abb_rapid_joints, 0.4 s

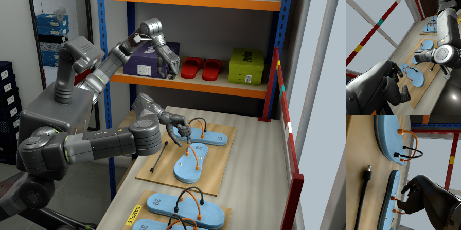R joints 113 -8 -94 97 40 -111 45, 516 75 72, 46 -66 -59, 84 54 4, 11, tips 16 29 124, 15 65 125, 6 44 74, -10 41 66, -22 39 59. L joints 150 70 -91 108 115 -87 10, 426 278 254, 1 0 -100, -80 59 -1, 14, tips 17 -26 106, 17 -66 108, 6 -43 75, -10 -40 66, -21 -39 59. Torso joints 135. Base. Camera 537 -1055 766, -5 89 -45, 100 8 3
T_ROB_R: MoveAbsJ [112.8,-7.7,-93.9,97.4,39.9,-111.2,44.6], vmax, fine, tool0;
T_ROB_R: g_MoveTo 10.5;
T_ROB_R: Set_thumb [15.5,28.9,124.3];
T_ROB_R: Set_index [15.3,65.0,125.2];
T_ROB_R: Set_middle [6.4,43.9,74.3];
T_ROB_R: Set_ring [-10.1,40.6,65.7];
T_ROB_R: Set_little [-21.6,39.4,59.4];
T_ROB_L: MoveAbsJ [150.5,69.6,-91.4,108.3,115.0,-86.5,9.9], vmax, fine, tool0;
T_ROB_L: g_MoveTo 13.7;
T_ROB_L: Set_thumb [17.0,-26.0,106.2];
T_ROB_L: Set_index [17.3,-66.0,107.8];
T_ROB_L: Set_middle [6.2,-43.3,74.6];
T_ROB_L: Set_ring [-10.1,-40.5,65.9];
T_ROB_L: Set_little [-21.3,-39.0,59.5];
Set_torso [134.7];
Set_base [0.0,0.0,0.0];

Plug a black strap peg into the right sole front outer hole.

T_ROB_R: MoveAbsJ [123.0,-1.6,-88.5,101.9,53.6,-106.2,45.6], vmax, fine, tool0;
T_ROB_R: g_MoveTo 10.7;
T_ROB_R: Set_thumb [15.5,29.1,124.3];
T_ROB_R: Set_index [15.1,65.4,125.4];
T_ROB_R: Set_middle [6.3,43.9,73.7];
T_ROB_R: Set_ring [-10.2,40.4,65.4];
T_ROB_R: Set_little [-21.3,39.5,59.0];
T_ROB_L: MoveAbsJ [148.4,67.0,-92.7,114.4,114.0,-79.8,22.2], vmax, fine, tool0;
T_ROB_L: g_MoveTo 9.6;
T_ROB_L: Set_thumb [17.0,-29.0,105.9];
T_ROB_L: Set_index [17.8,-63.5,106.8];
T_ROB_L: Set_middle [6.2,-43.3,73.1];
T_ROB_L: Set_ring [-10.2,-39.9,65.6];
T_ROB_L: Set_little [-20.3,-39.1,59.5];
Set_torso [135.5];
